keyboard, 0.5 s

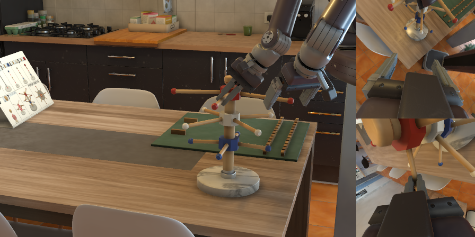R 128 395 1515, -62 76 19, 72 64 -26, 11. L 269 347 1309, -22 78 58, 94 0 35, 94. Base. Camera 1445, 0 29 96, 100 1 0

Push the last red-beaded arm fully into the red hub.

R> z25
